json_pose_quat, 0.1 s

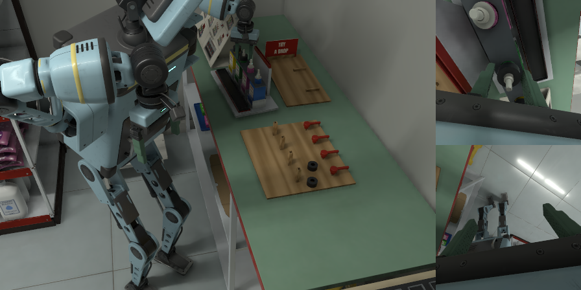R 356 -244 429, 0 0 -100, 0 -100 0, 110. L 74 620 150, 0 -1 -100, -95 -32 1, 45. Base. Camera 888 -787 1091, -42 62 -67, 83 56 0
{"right": {"position": [0.356, -0.244, 0.429], "rotation": [0.000, -1.000, 0.000, -0.002], "gripper": 0.110}, "left": {"position": [0.074, 0.620, 0.150], "rotation": [0.005, 0.813, -0.583, 0.003], "gripper": 0.045}, "base": [0.000, 0.000, 0.000]}

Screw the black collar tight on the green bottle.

{"left": {"rotation": [0.005, 0.928, -0.373, -0.001]}}
